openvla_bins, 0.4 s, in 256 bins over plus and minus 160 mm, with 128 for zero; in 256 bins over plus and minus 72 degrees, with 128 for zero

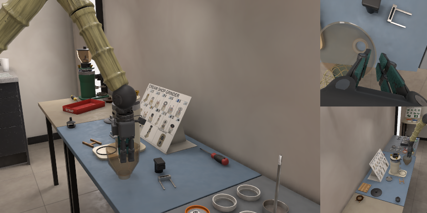R -128 184 1092, -1 95 32, 31 31 -90, 26. Base. Camera 594, -1 -96 -27

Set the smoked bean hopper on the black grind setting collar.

128 128 128 128 128 128 0 128 128 128
